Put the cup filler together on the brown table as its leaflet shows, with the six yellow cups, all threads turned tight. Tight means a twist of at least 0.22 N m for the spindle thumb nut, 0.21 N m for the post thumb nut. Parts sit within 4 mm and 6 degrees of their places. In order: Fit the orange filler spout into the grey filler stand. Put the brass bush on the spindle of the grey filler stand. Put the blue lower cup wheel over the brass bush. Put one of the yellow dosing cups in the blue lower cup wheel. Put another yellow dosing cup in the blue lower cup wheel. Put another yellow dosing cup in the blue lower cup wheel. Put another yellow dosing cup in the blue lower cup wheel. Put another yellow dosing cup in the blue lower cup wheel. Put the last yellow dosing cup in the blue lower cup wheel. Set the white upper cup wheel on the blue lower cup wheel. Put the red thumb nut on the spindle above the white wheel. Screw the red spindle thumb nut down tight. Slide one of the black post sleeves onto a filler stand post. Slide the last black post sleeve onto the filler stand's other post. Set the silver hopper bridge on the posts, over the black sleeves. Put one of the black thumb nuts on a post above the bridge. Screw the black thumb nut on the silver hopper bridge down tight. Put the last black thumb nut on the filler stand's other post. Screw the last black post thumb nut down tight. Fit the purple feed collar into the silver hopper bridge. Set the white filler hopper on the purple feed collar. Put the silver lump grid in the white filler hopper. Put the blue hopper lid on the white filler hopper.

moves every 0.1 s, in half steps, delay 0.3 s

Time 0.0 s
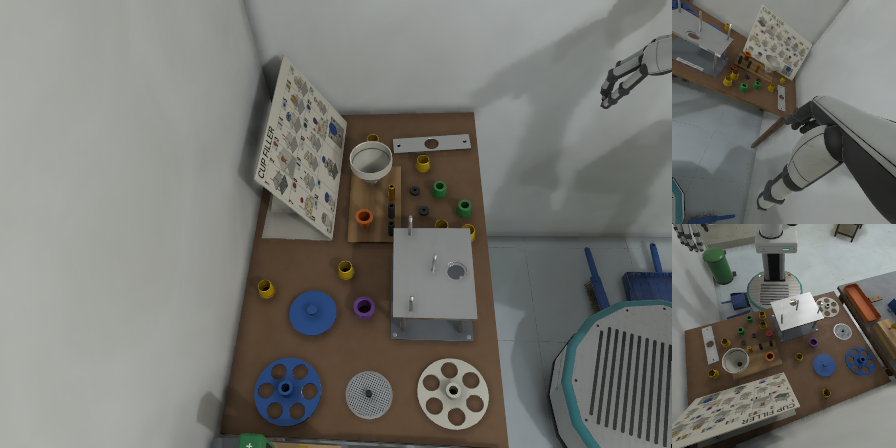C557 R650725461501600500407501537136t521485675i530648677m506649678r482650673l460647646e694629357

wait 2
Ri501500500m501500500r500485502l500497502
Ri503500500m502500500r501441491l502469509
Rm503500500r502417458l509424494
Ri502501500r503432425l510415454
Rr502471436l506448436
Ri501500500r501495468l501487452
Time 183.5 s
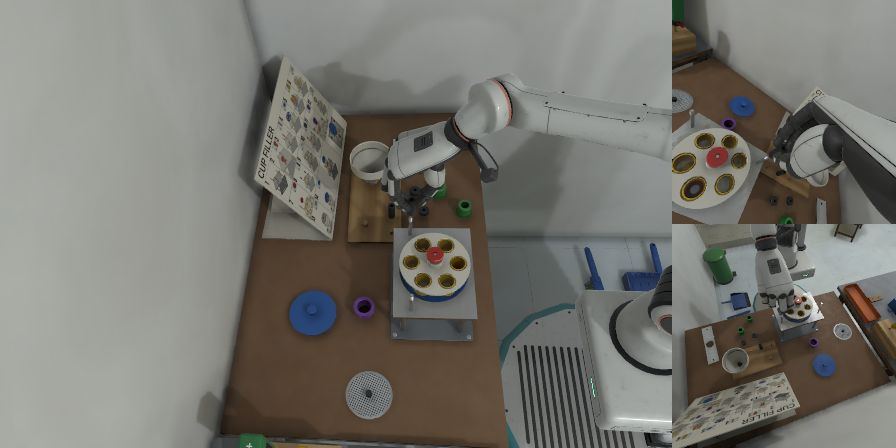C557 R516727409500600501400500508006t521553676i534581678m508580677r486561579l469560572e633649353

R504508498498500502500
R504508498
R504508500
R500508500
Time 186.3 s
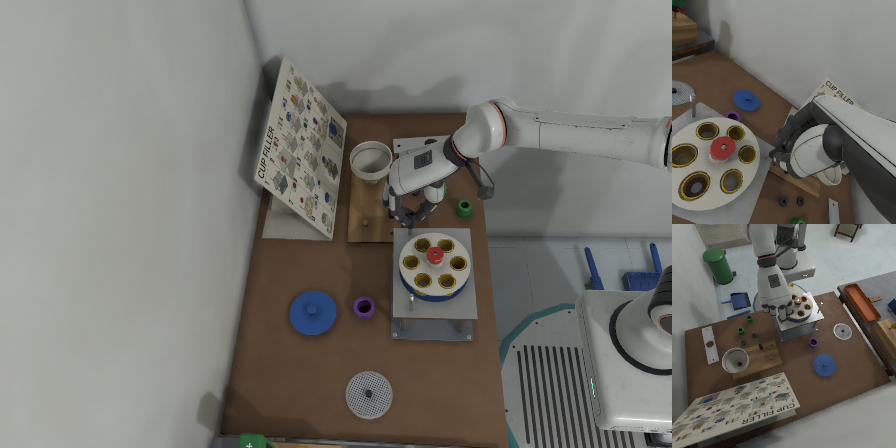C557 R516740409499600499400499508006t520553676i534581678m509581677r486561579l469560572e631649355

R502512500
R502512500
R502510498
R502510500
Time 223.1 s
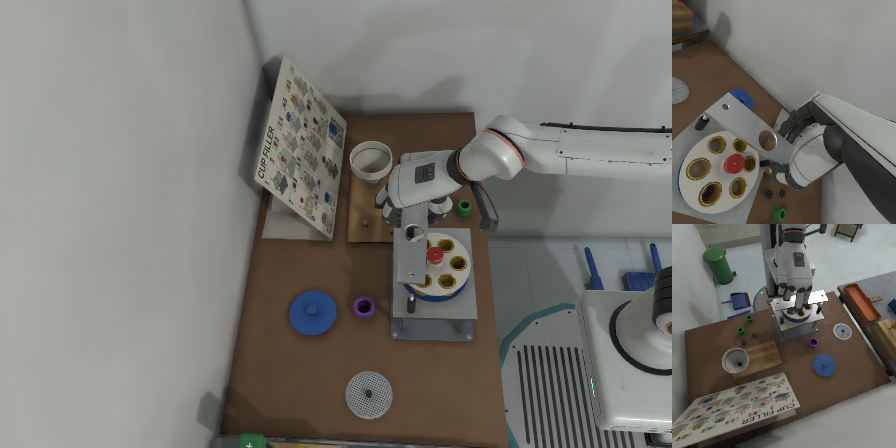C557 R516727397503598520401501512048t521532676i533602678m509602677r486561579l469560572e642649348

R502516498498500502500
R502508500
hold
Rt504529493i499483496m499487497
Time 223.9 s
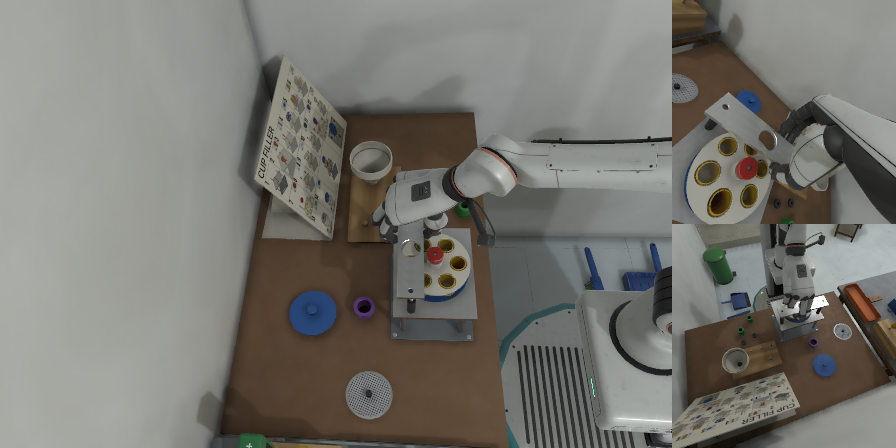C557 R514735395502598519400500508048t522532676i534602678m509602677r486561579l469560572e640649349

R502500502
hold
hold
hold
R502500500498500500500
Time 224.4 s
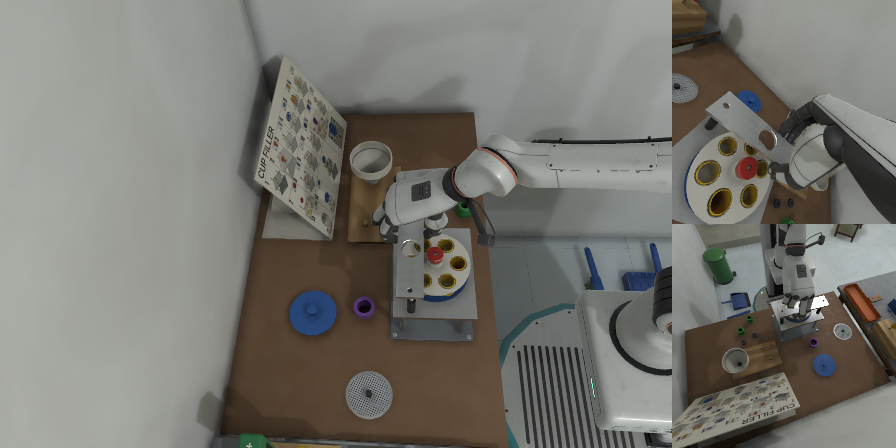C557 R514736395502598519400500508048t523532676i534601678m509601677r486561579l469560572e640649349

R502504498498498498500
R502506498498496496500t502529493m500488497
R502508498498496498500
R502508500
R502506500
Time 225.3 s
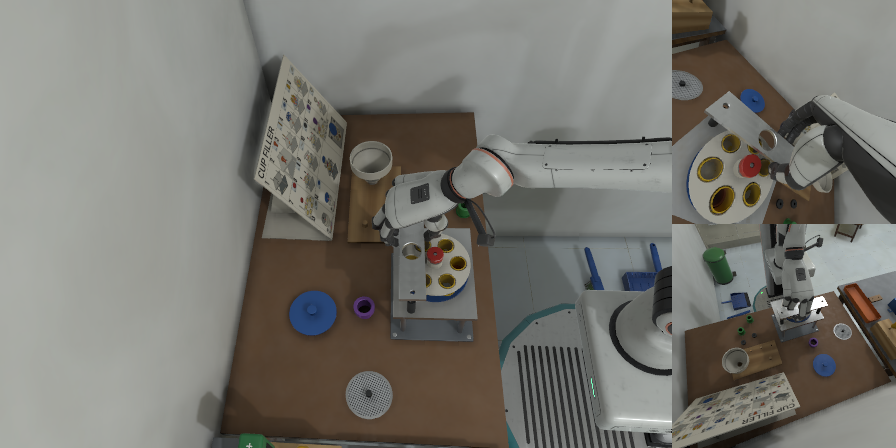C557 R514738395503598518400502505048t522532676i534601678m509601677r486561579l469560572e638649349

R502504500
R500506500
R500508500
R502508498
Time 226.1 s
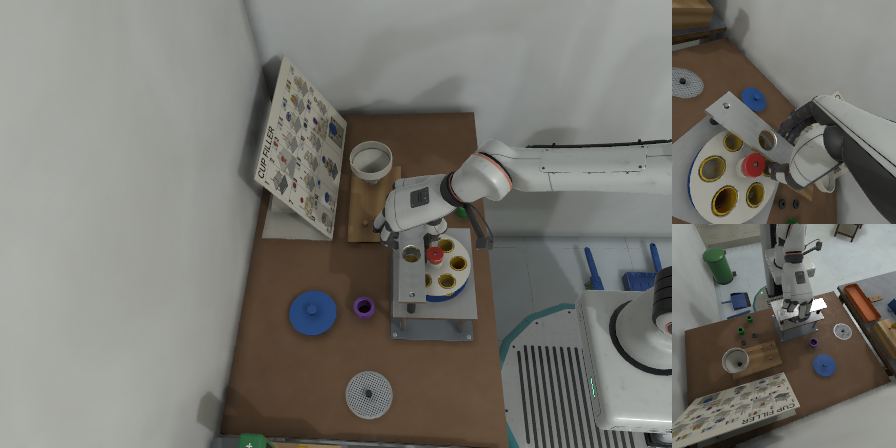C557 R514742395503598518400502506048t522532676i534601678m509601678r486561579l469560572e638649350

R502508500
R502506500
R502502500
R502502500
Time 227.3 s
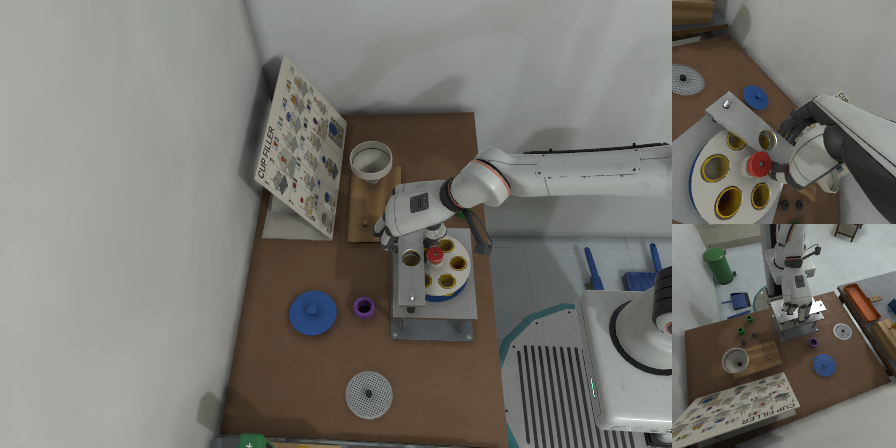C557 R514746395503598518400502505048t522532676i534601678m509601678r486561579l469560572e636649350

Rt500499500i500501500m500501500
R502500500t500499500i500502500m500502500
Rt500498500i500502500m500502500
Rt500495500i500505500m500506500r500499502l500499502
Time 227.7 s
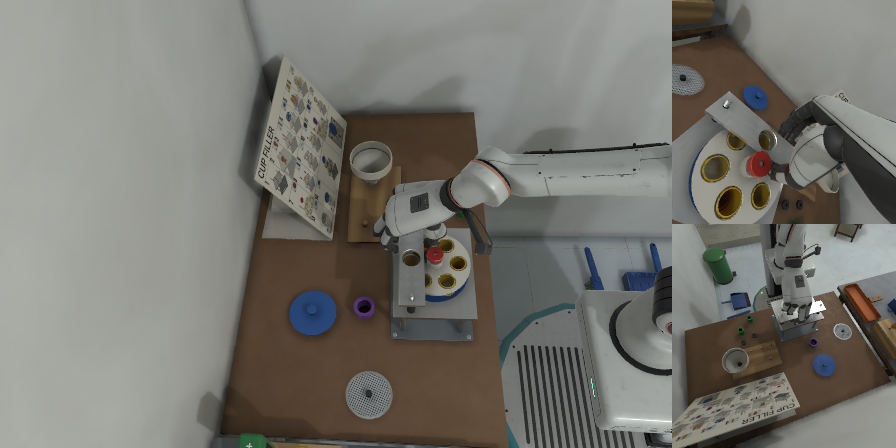C557 R514746395503598518400502506049t522531677i534602678m509602677r486561579l469560572e636649350

Rt499495500m500505500r500500505l500500504
Rm500502500r500499506l500498505
Rr500495506l501497508
R502494500t500505500i500496500m499498501r500496510l502497508
R502476504t500506500i500494500m499493501
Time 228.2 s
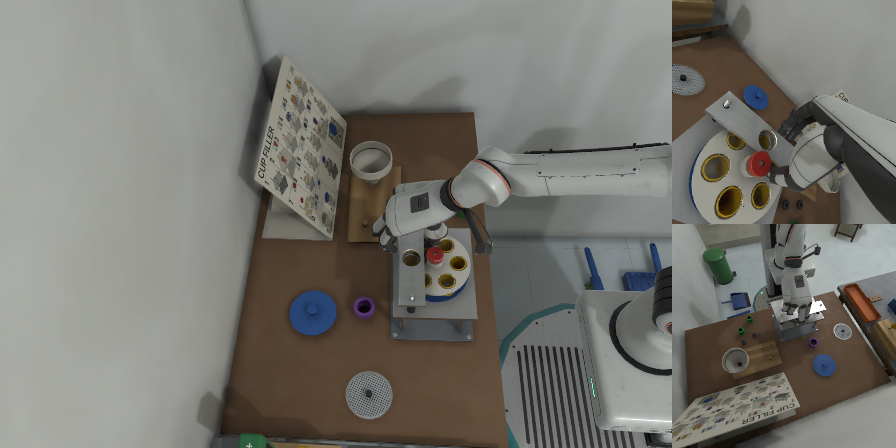C557 R514746395503598518400502505061t522526677i534608678m509608678r486561582l468559574e636649350

R505458513i500494500m500495500
R516456544498500500500t499505500i500494500m500494500l500500501
R527464577496500500500i500495500m500495500
R533480596494502499500t500504500m500496500
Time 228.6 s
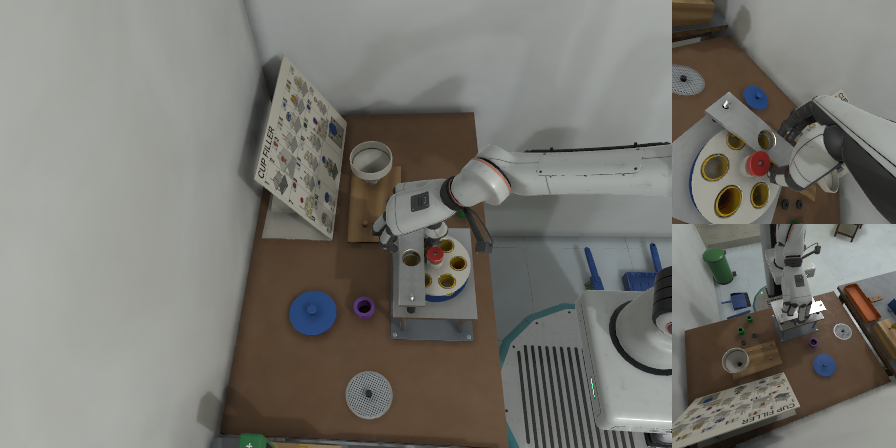C557 R514745395503598518400502505058t522527677i534606678m509607678r486556591l470556583e637649350

R534492602494502501500t500505499i499496499m500497499r500501499l500500499
R534504602494502501500t500502500i500500499m500500499r500501500l501500500
R534512600494502499500i500501500
R533528598494502499500t500499500m500501500
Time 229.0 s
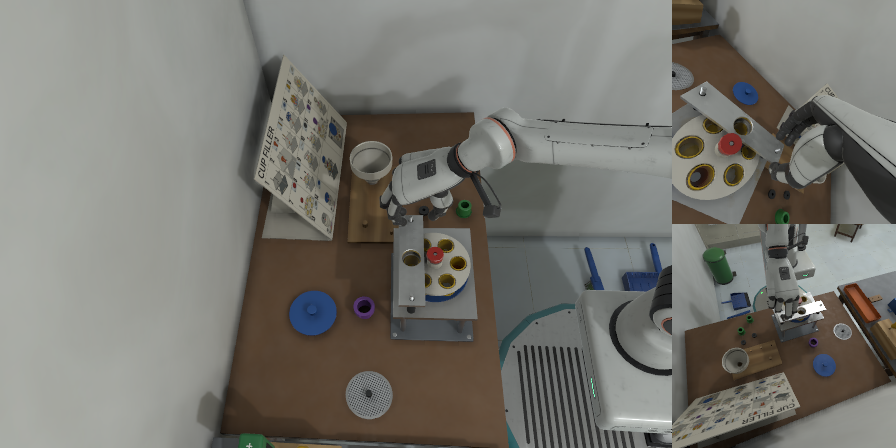C557 R519736409503599515400502506044t521533677i534598678m509598678r486557594l470556585e637649350

R531544592494502501500
R529564577494502501500
R522580560494502499500
R516594542496502500500
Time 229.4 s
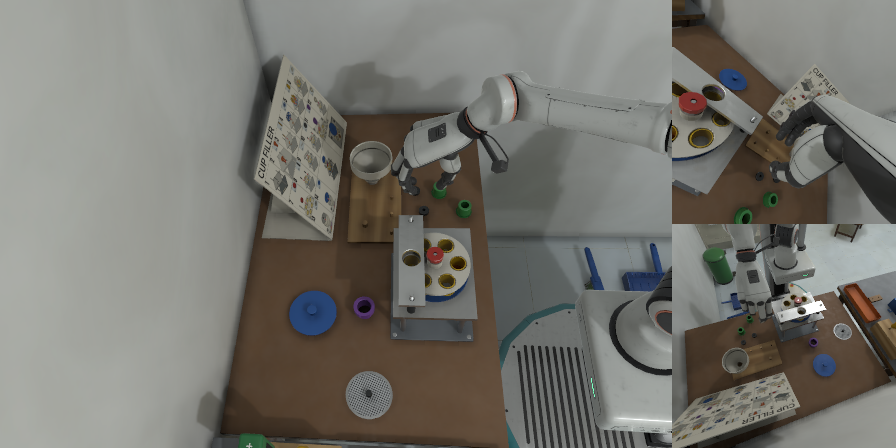C557 R527739430502600509400501506042t521535677i534598678m509598677r486557594l470556585e630650358

R511598527496502502500
R509598515496502502500
R505592509496502502500
R502572502
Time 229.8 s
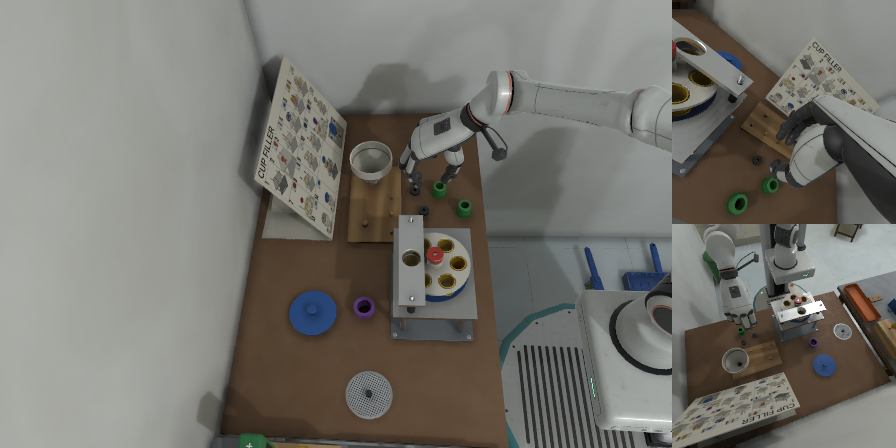C557 R531754443501600504400501507042t521535676i534599678m509598677r486557594l470556585e623653370

R502550498
R500524496
R500506496
hold
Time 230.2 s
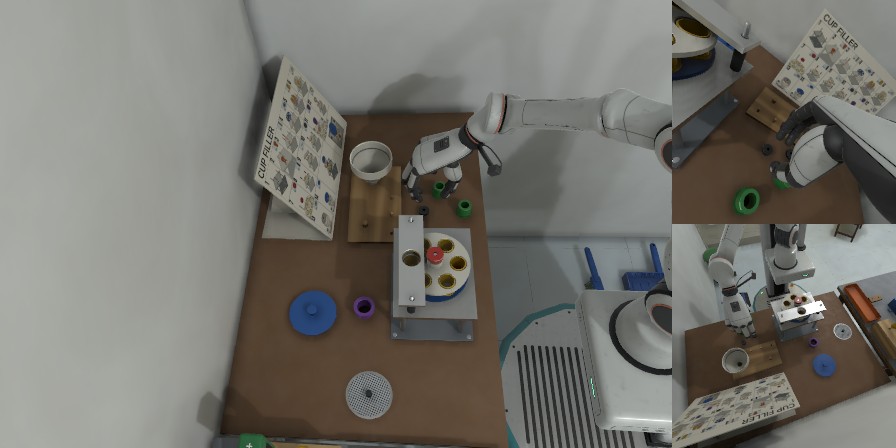C557 R532776447500600499400500508042t521535676i534598678m509598677r486557594l470556585e617657379

hold
hold
hold
hold
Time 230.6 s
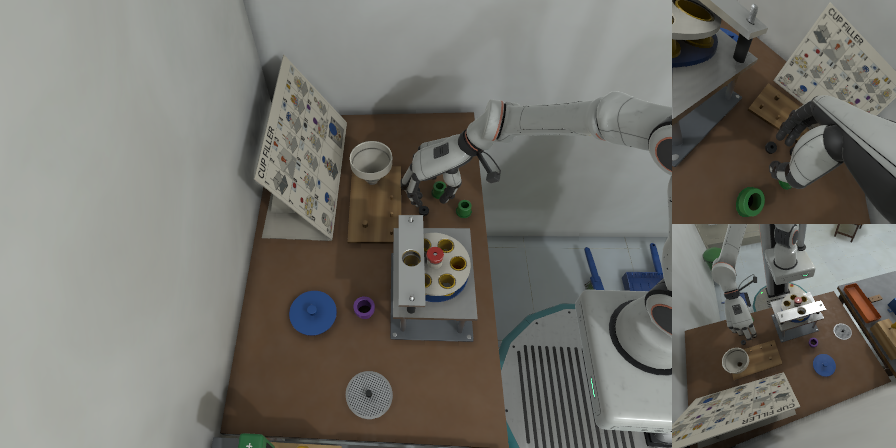C557 R532779447500600500400500508042t521535676i534598678m509598677r486557594l470556585e616658380

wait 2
R491506493
R483516488
R483528488
R489534491t500502500i500497500m500498500
R497532494t500505500i500495500m500496500
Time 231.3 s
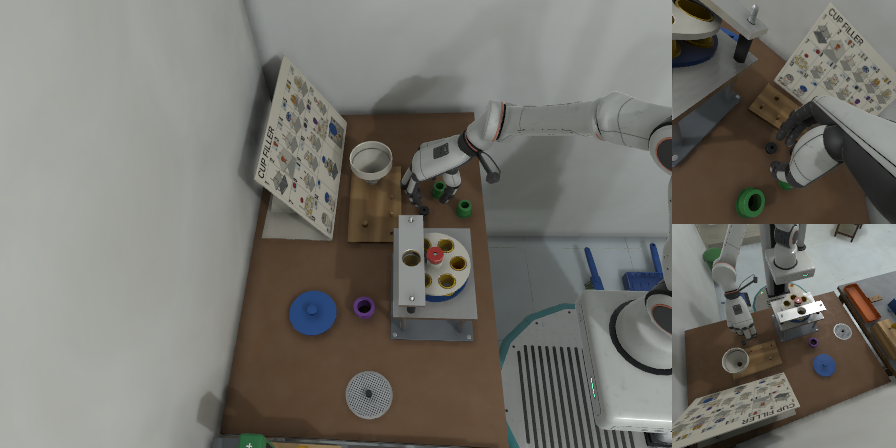C557 R532780446500600500400500508042t521535676i534598678m509598677r486557594l470556585e616658380

R500524498m500496500
R502512500t500502500i500499500m500499500
Rt500505499i500497499m500498499r500500497l500500498
Rt500499500i500499500m500500501r499500500l500499500
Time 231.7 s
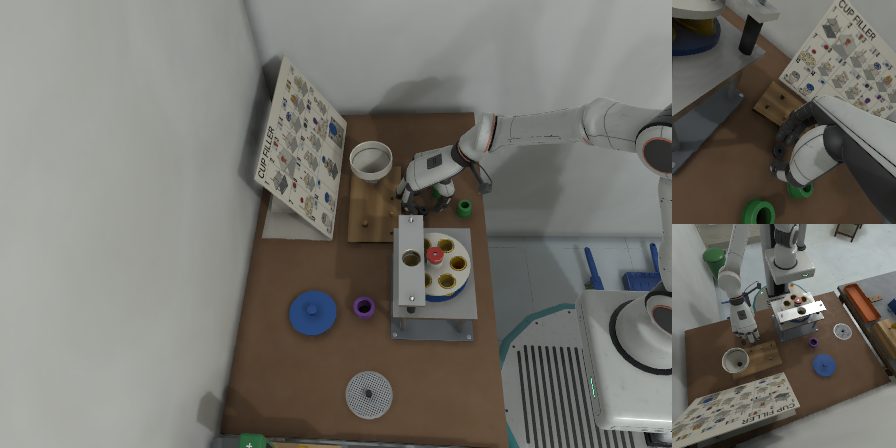C557 R529787444501600500400501508038t521537676i534596678m509596678r486557594l470556585e612660382

Rt500504499i500497499m500498499r500500499l500500499
Rt501508498i499496499m500496499r500500496l500500496
Rt501511498i499495499m500495498l501501496
Rr500500496l501501496
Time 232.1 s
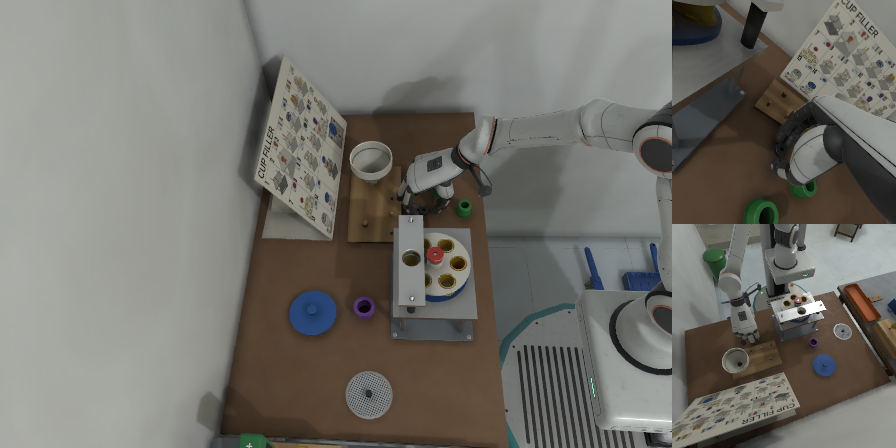C557 R529788444500600500400500508031t521541676i534593678m509594677r486557592l470556584e612660383

Ri500496500m500497500r500500496l501501497
Rt500505499r500501496l501501497
Ri500495499m500496500r500501496l500501497
Rt500507499m500496499r499501496l500501497
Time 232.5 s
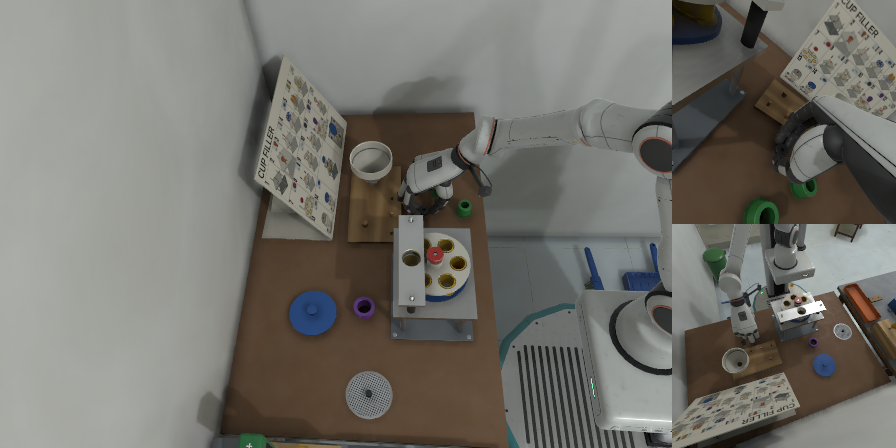C557 R529788444500600500400500508021t522548675i533589677m509590676r486557588l470556580e612660383

Ri499495499m500496499r499501496l500501497
Rt501508498m500496499l500501497
Rt501508498i499494499m500495499r500502498l500501498
R500496498t501509498r500502498
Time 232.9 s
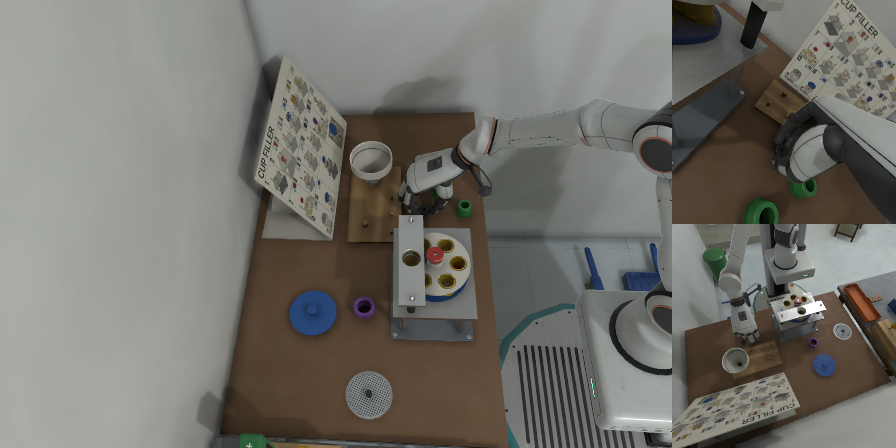C557 R529788444500600500400500508019t522547675i534588677m509589677r486558583l470558575e612660383

R500476498
R500452498500502500500
R498430496500514500500
R497420492500526500500t501510497i499494498m500494498r499501499
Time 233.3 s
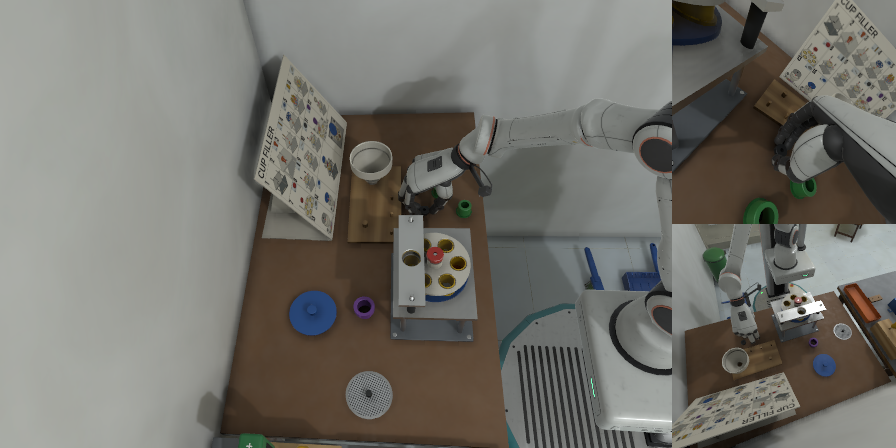C557 R529788444500600500400500508019t522547676i533587678m509588677r486560580l469559573e612660383

R495418485500534500500
R494424481500536500500
R494434477500534498500
R493440473500532498500
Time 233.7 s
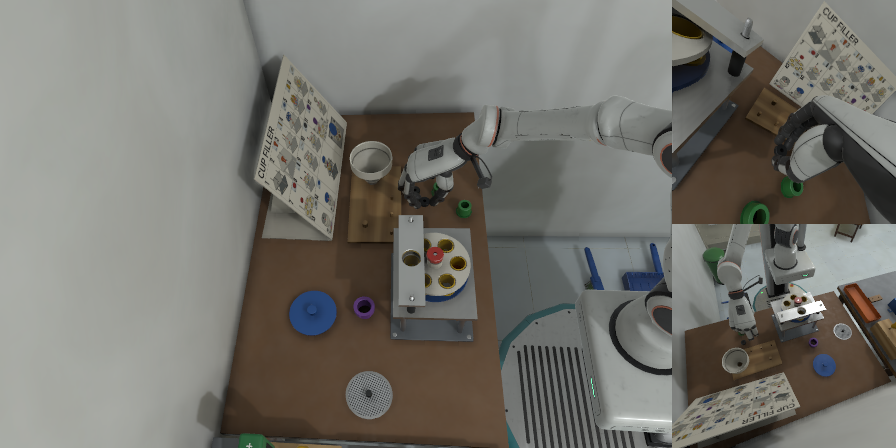C557 R528775444500600500402500518019t522547676i533587678m509588678r486560580l469559572e617656375

R491448471500532498500
R489452469500530498500
R487456467500530498500
R487456465500530500500
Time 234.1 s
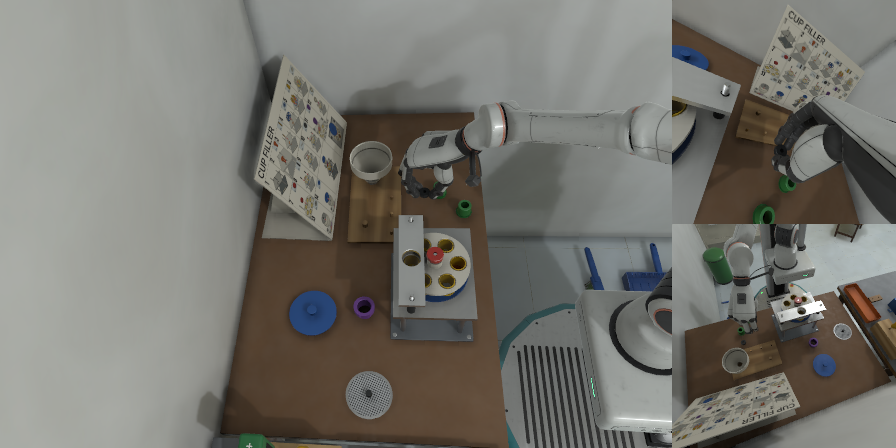C557 R527760439500600500410500544019t522547676i533586678m509588677r485561579l469559572e624651363

R488456463500530500500
R486456458500532498500
R483454452500536498500
R481452448500536498500
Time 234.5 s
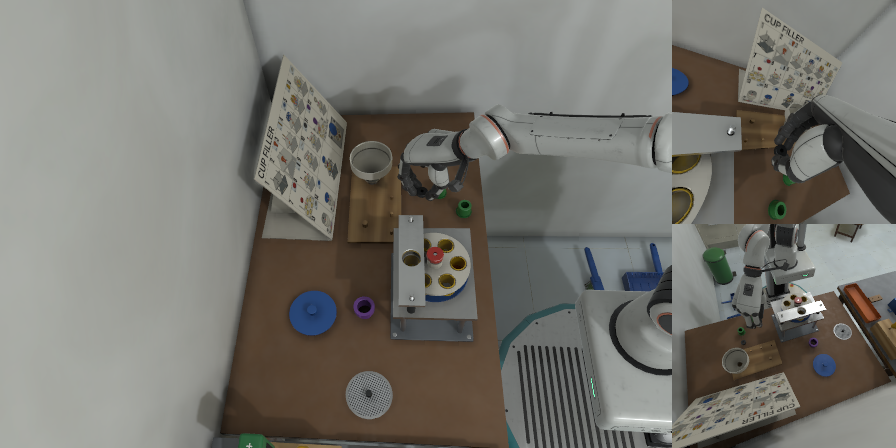C557 R524750432499600500423500564019t522547676i533586678m509588677r485561579l469559572e630650356

R481456446498536498500
R479458444498534498500t502511497i499495499m499495498
R480466442498530496500
R483486450498520496500
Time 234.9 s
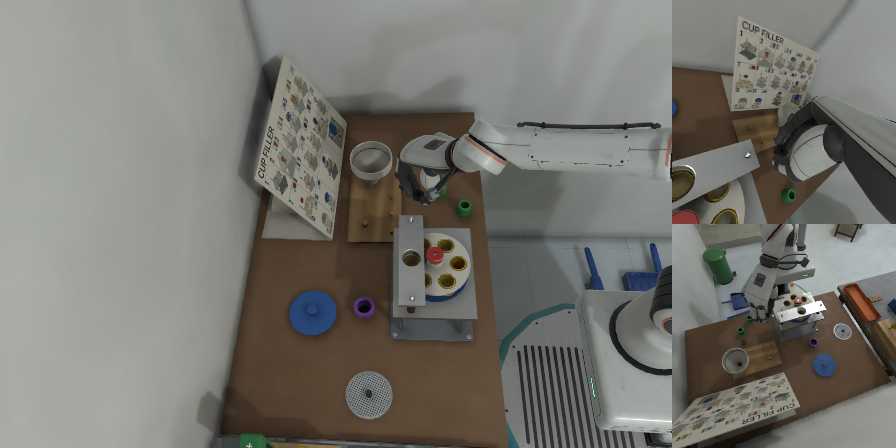C557 R521740423499600500443499582019t522547676i533586678m509588677r485561579l469559572e633649352

R488504463498512498500
R494508479
hold
hold
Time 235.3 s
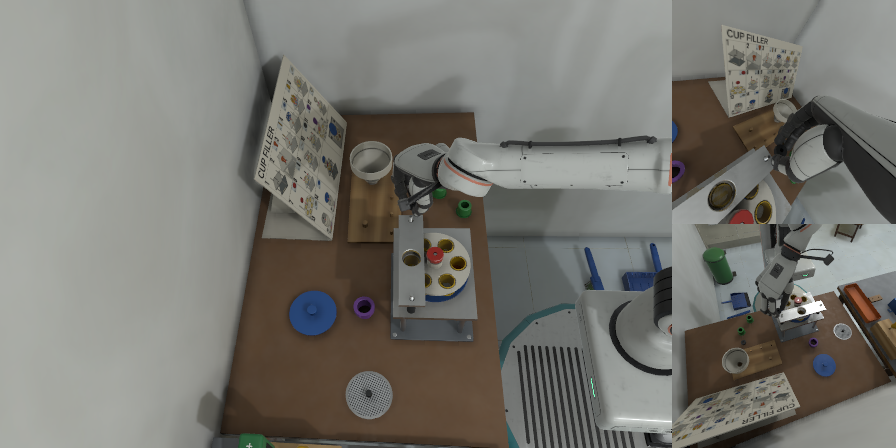C557 R516733411499600500462499593019t523547676i533587678m509588677r485561579l469559572e631649352

hold
hold
hold
R504500502
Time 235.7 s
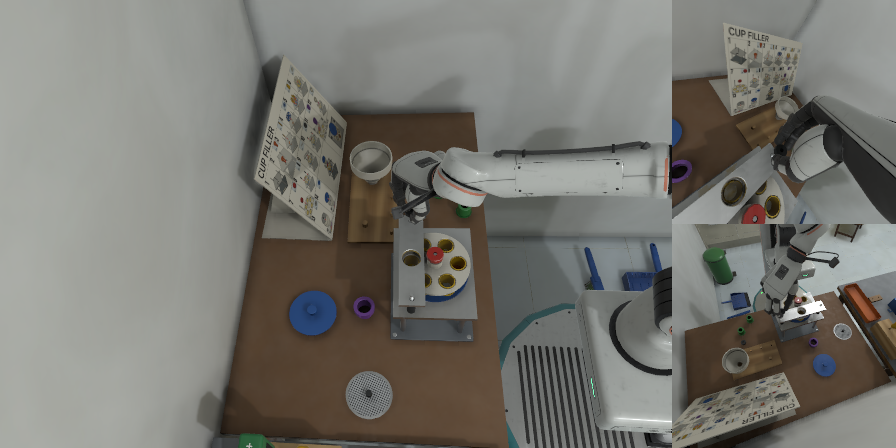C557 R515734409500600500465500594019t523547676i533587678m509588677r485561579l469559572e629650352

hold
hold
hold
R500500498t500510497i499494498
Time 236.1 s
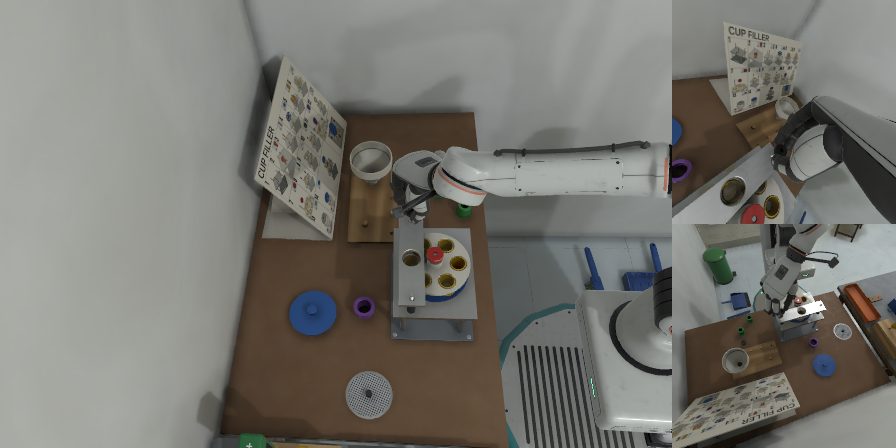C557 R516734409500600500464500593019t523547676i533587678m509588677r485561579l469559572e629650352

R498504496502500498500
R499508494
R498508498
R502506502
R502504504
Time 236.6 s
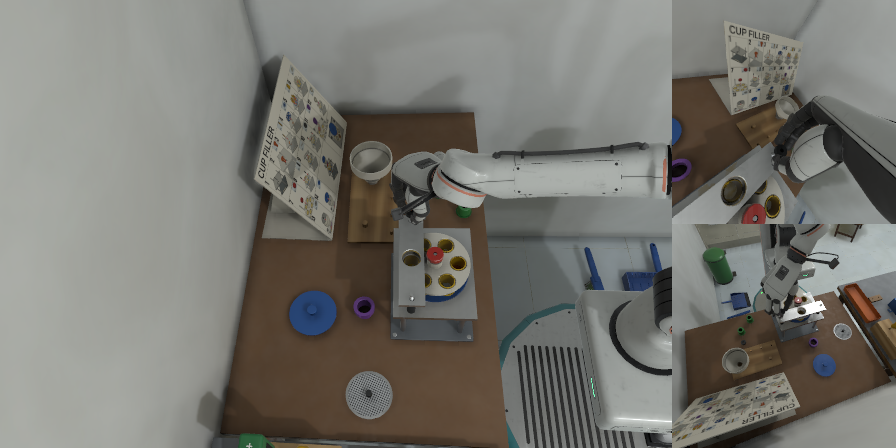C557 R515735409500600500464500593019t522547676i533587678m508588677r485561579l469559572e629650352

R502504502
R502504500
R502506498
R502508500
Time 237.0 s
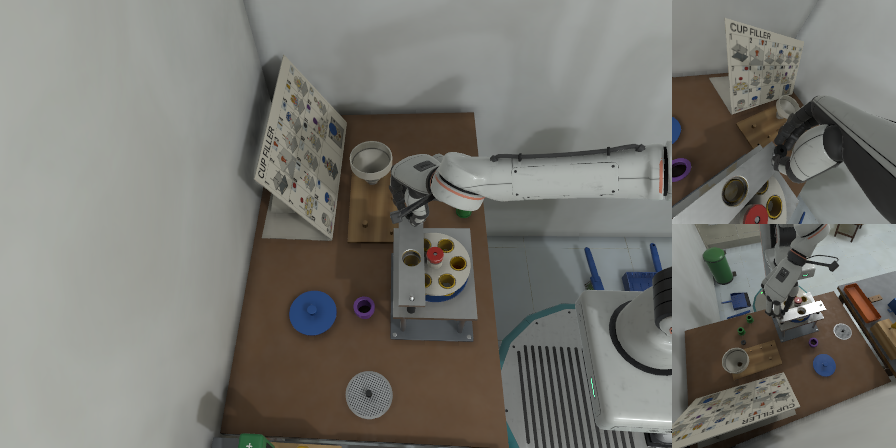C557 R515737409501600501464500593019t522547676i533587678m508588677r485561579l469559572e628650352

R502510500
R502508500
R502504500
R502502500
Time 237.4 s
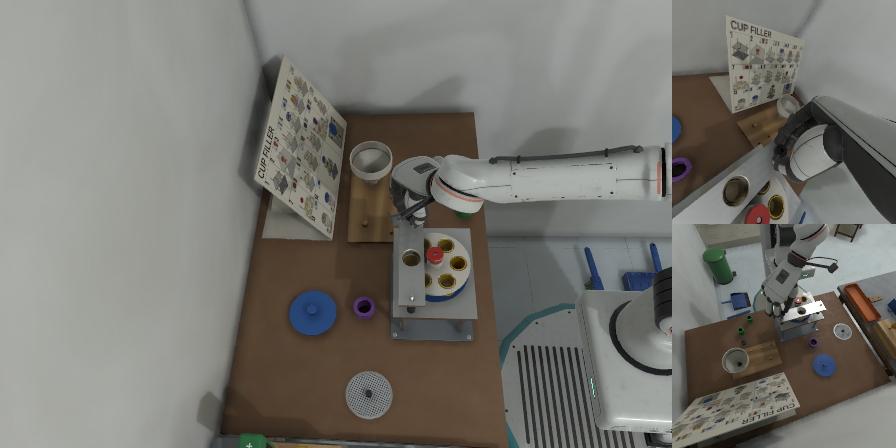C557 R515738409501600501464500593019t522547676i533587678m509588677r485561579l469559572e628650352

R502502500
R502502500
hold
hold
